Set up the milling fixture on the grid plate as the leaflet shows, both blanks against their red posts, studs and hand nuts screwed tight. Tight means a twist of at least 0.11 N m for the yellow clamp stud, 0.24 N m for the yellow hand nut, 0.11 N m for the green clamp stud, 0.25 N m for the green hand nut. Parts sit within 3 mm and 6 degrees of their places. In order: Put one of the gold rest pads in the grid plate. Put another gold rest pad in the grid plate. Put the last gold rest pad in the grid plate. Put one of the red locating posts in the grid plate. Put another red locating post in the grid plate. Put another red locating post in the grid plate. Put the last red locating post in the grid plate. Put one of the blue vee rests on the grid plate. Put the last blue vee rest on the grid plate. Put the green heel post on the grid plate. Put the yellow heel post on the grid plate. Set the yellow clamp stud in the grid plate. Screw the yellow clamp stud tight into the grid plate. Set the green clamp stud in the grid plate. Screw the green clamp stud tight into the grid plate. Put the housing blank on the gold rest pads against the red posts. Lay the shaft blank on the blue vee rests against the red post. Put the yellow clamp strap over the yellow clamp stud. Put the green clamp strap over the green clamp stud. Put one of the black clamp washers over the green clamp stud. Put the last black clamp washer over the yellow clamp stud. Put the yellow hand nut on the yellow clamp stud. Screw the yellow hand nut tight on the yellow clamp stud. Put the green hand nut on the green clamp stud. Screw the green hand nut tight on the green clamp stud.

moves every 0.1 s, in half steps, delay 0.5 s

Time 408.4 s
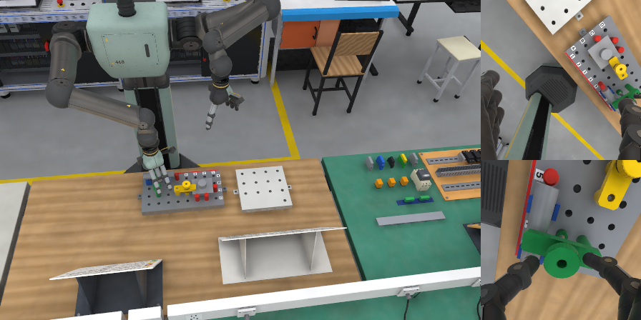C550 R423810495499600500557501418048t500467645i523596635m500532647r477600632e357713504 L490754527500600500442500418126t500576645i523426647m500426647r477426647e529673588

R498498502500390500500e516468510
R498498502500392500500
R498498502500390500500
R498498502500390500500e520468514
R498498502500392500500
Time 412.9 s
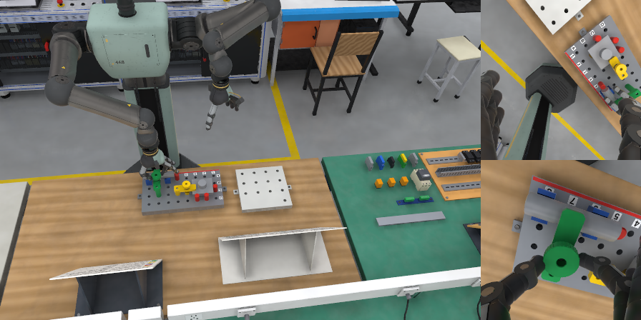C550 R423810494499600499590501544033t500475644i523589640m500525646r477583643e357710504 L490754527500600500442500418126t500576645i523426647m500426647r477426647e529673588

R498498506500610500500t500501500m500498500
R500498504500588500500t500499500m500501500
R500498504500546498500
Rt500499500e500500500
R498500502500500500500m500500499
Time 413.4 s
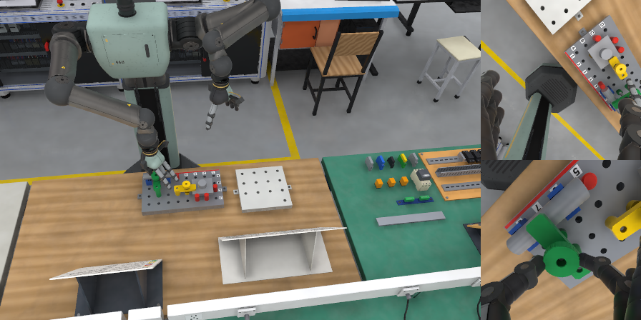C550 R423810494499600499583501445033t500475644i523589640m500525646r477583643e357710504 L490754527500600500442500418126t500576645i523426647m500426647r477426647e529673588

Rt500496500m500503500
Rt500494500i500507495m500505500r500510494
R498498502t500494500i500510492r500515490
R498498502500494500500t500497500i500509493m500502500r500514490
R498498502500458500500i500507494r500509493
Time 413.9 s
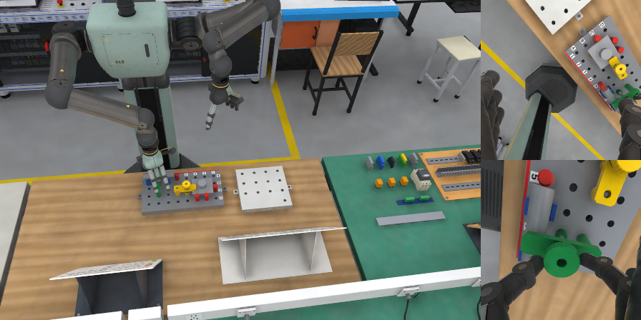C550 R423810495499600499546500411038t500472645i523589640m500528647r477583643e356714504 L490754527500600500442500418126t500576645i523426647m500426647r477426647e529673588

R498498502500416500500i500507494r500507494e508476502
R498496502500394500500i500507494
R498498502500392500500i500504496
R498498502500390500500i500504497r500502498e512470506
R498498502500388500500r500501499
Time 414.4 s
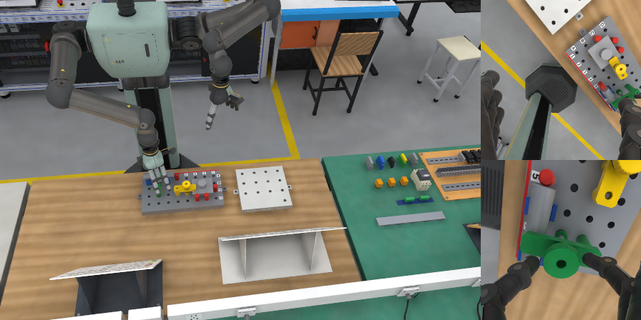C550 R423810495499600499551500414047t500467645i523596635m500532646r477596635e357713504 L490754527500600500442500418126t500576645i523426647m500426647r477426647e529673588

R498498502500390500500e518466510
R498498502500392500500
R498498502500390500500
R498498502500390498500e518468512
R498498502500390498500
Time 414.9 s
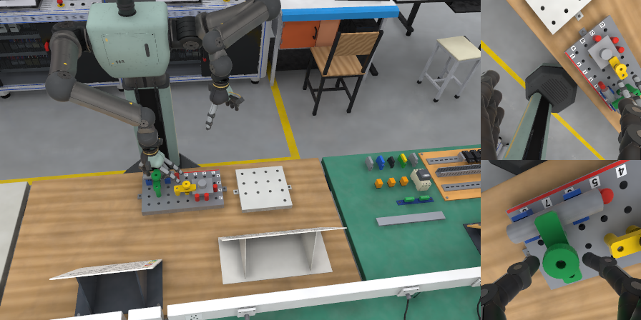C550 R423810495499600500600501496047t500467645i523602630m500532646r477602629e359706505 L490754527500600500442500418126t500576645i523426647m500426647r477426647e529673588

R498498502498392500500
R498498502498392500500e510492506
R498498502500392500500e502504500
R496500502500392500500e496510496
R496498500500390500500e502502500
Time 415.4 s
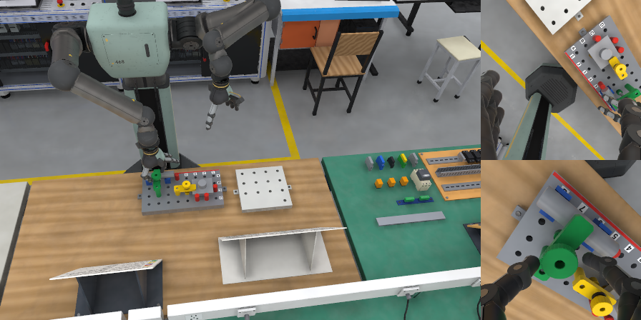C550 R423810495499600500554501584047t500467645i523603629m500532646r477602629e364697508 L490754527500600500442500418126t500576645i523426647m500426647r477426647e529673588

R498498502500390500500e504500502
R500498502498390500500e502504500
R498498502498392500500e500506498
R498498502500390500500t500501500m500499500e502502500
R498498502500390500500t500505500m500495500e502502500
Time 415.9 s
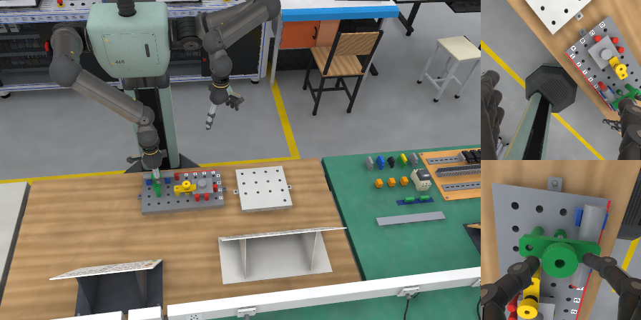C550 R423810495499600500455500590047t500467645i523603629m500532646r477602629e365694509 L490754527500600500442500418126t500576645i523426647m500426647r477426647e529673588

R498498502500396500500t500508500m500492500e504500502
R496498502500432500500t500511500m500489500
R498498502500474500500t500505499i500499501m500492498r500499501
R498498502t500512496i500495505m500480493r500496504
Rt500521491i500494505m500466484r500494505
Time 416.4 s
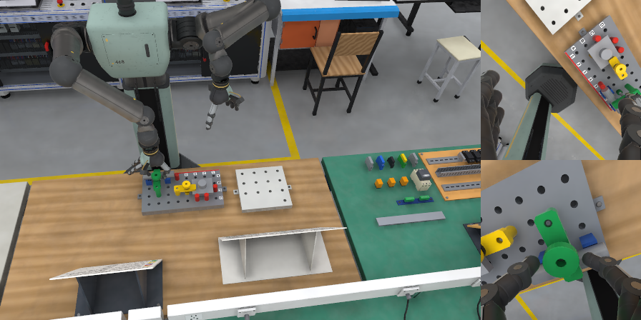C550 R423810495499600500400499507047t500467645i523603629m500532646r477602629e365694509 L490754527500600500442500418126t500576645i523426647m500426647r477426647e529673588

Rt500524490i500494505m500463482r500494505
Rt500526490i500494505m500462482r500494505
R498498502500520500500i500494505r500494505
R498498502500564498500i500493505r500493505
R496498500500598498500
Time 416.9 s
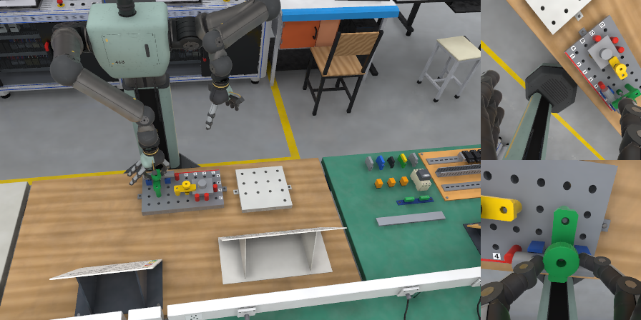C550 R423810495499600500406499466033t500474645i523600631m500525646r477601631e366693509 L490754527500600500442500418126t500576645i523426647m500426647r477426647e529673588

R496498500500610500500
R496498502500608500500i500497502r500496502
R496498502500610500500
R496498502500608500500i500497502r500496502
R496498502500608500500i500499501r500495503
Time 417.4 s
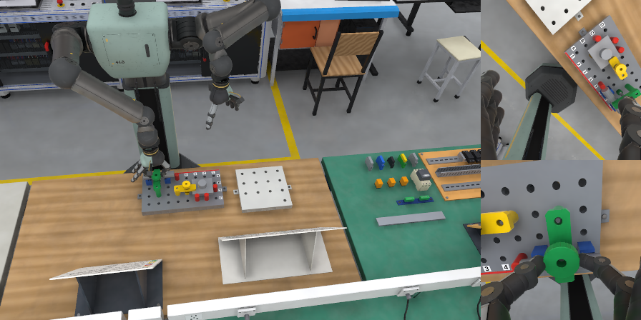C550 R423810495499600500400499498032t500475644i523591639m500525646r477591639e364695508 L490754527500600500442500418126t500576645i523426647m500426647r477426647e529673588

R496498502500610500500e496530496
R496498502500612500500
R496498502500610500500i500502499e498514498
R496498504500610500500e502504500
R496498504500610500500e506496502
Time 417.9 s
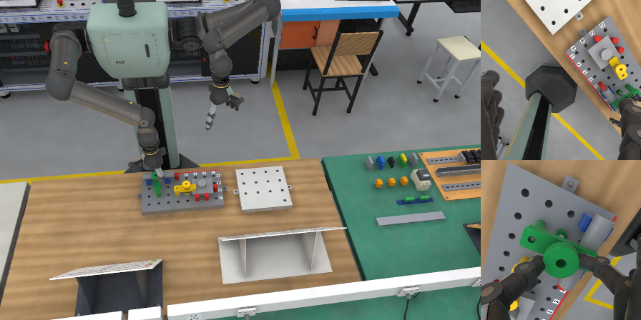C550 R424811495499600499447500585032t500475644i523587642m500524646r477585642e359705505 L490754527500600500442500418126t500576645i523426647m500426647r477426647e529673588

R496498504500612500500
R496498504500612500500e502502500
R496498504500610498500e504496502
R496498504500608500500e506496502
R498498504502608500500e500504498
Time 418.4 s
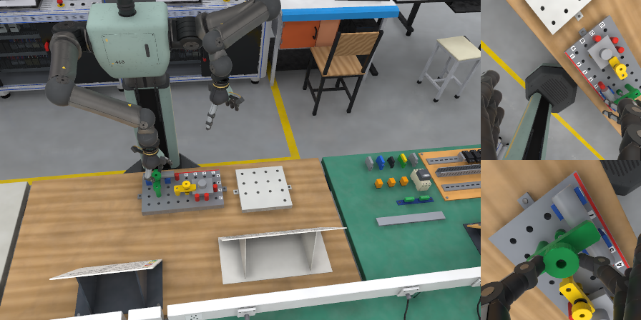C550 R424811495499600499546501589032t500475644i523588641m500524646r477581644e358710504 L490754527500600500442500418126t500576645i523426647m500426647r477426647e529673588

R498498504500610500500e500502498
R498498504500608500500e502496500
R498498504500610500500t500514495m500477492e500500498
R498498504500610500500t500501500i500501500m500498500
R498498502500590500500t500499500m500501500
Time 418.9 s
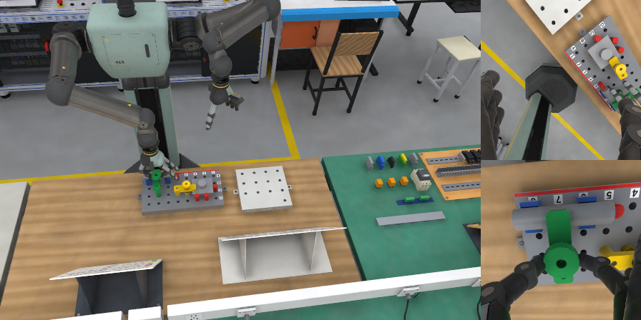C550 R423811495499600499600501504032t500475644i523588641m500525646r477581644e358710504 L490754527500600500442500418126t500576645i523426647m500426647r477426647e529673588

R498498502500546498500e500510500 Le498500498
Rt500499500
R498498502500500500500m500500499
Rt500496500m500503500
Rt500493500i500507495m500505500r500510494
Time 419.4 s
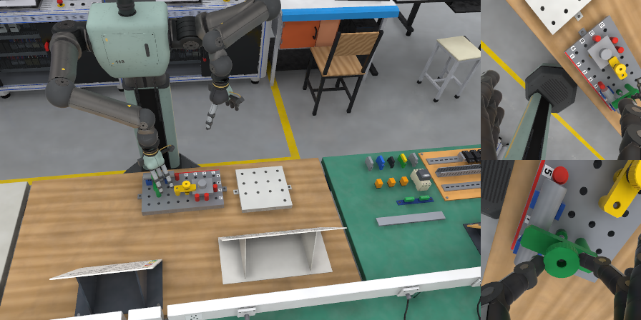C550 R423811495499600500556500417035t500474645i523588641m500526647r477581644e357712504 L490754527500600500442500418126t500576645i523426647m500426647r477426647e529673588

Ri500510492r500515490
Rt500496500i500511492r500515490
R498498502500480500500t500499500i500508493m500501500r500511492
R498498502500436500500i500505496r500508494
R498498502500402500500i500503497
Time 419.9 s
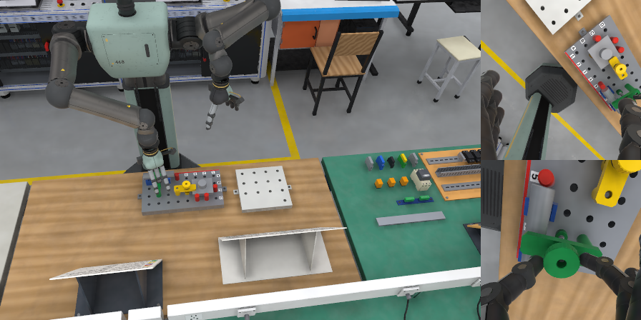C550 R423811495499600500546500411040t500471645i523588640m500529646r477582644e357713504 L490754527500600500442500418126t500576645i523426647m500426647r477426647e529673588

R498498502500392500500r500503497e510468504
R498498502498392498500
R498498502500392500500r500503497
R498498502500390500500e520468510
R498498500500388500500
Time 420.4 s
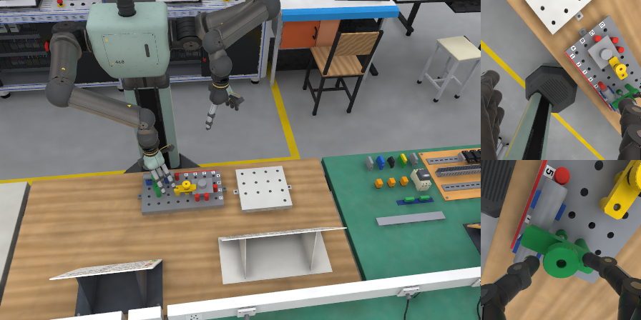C550 R423811495499600500572501430047t500467645i523601630m500532646r477600632e357712504 L490754527500600500442500418126t500576645i523426647m500426647r477426647e529673588

R498498502500390500500
R498498504500392500500
R498498502498390500500e520466514
R498498502498390500500
R498498502500390500500e512486508
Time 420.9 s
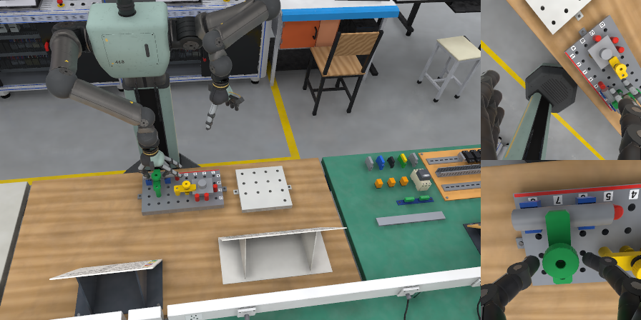C550 R423811495499600500596501527047t500467645i523602629m500532646r477600632e360703506 L490754527500600500442500418126t500576645i523426647m500426647r477426647e529673588

R498498502500390500500e498506498
R496498500500390500500
R496500500500392500500e504498502
R498498502500392500500e500506498
R498498504500392500500e498510496
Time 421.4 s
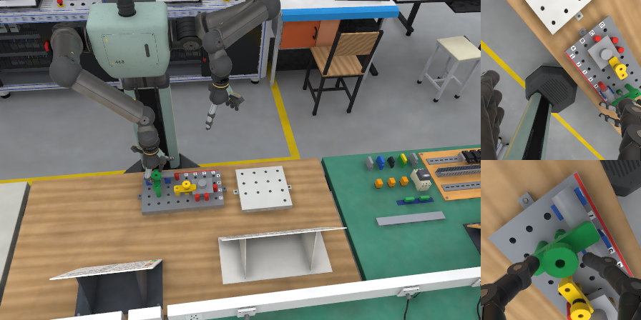C550 R423811495499600499527501596047t500467645i523602629m500532646r477600632e365694509 L490754527500600500442500418126t500576645i523426647m500426647r477426647e529673588

R498498502500390500500e504500502
R498500502498390500500e504500502
R498498502498390500500t500503500m500497500r500503497e502502500
R498498502500392500500t500506500m500494500e500506498
R498498502500412500500t500509500m500491500e500508498
